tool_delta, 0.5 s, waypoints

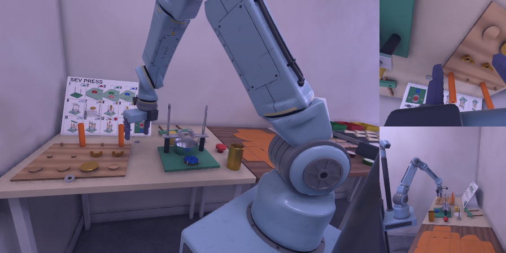R -141 221 595, -9 99 11, -63 3 -78, 65. Base. Camera 351, 3 30 95, 99 -10 0

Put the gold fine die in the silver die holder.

R425634580494513477500 B500500500
